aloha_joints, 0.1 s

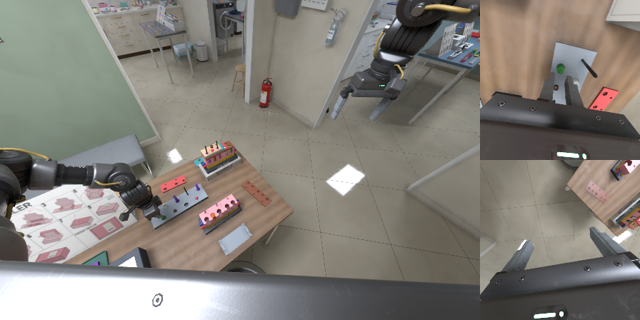R joints 126 34 -121 87 -84 30 136, 560 -336 1316, 0 0 -100, 0 100 0, 110. L joints 73 54 -122 105 -47 -21 83, 377 392 888, 0 0 -100, 80 61 0, 21. Torso joints 931. Base. Camera 126 4 1620, 62 3 -78, 4 -100 0
[1.271, 0.943, -2.131, 1.835, -0.815, -0.360, 1.450, 0.19, 2.204, 0.593, -2.104, 1.513, -1.460, 0.521, 2.379, 1.00, 0.931, 0.000, 0.000, 0.000]

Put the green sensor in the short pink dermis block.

[1.268, 0.943, -2.131, 1.830, -0.811, -0.361, 1.446, 0.19, 2.205, 0.593, -2.103, 1.514, -1.460, 0.520, 2.381, 1.00, 0.931, 0.000, 0.000, 0.000]
